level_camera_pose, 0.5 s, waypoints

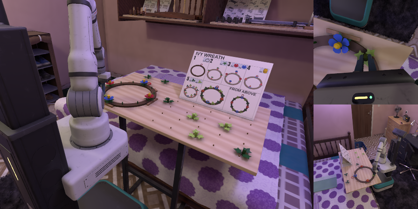R -300 450 961, 0 100 1, -98 0 22, 12. Base. Camera 506, 2 47 88, 100 -4 0
R425612490500600501402500522012 B500500500

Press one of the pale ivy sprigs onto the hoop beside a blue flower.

R425614490500600501402500522000
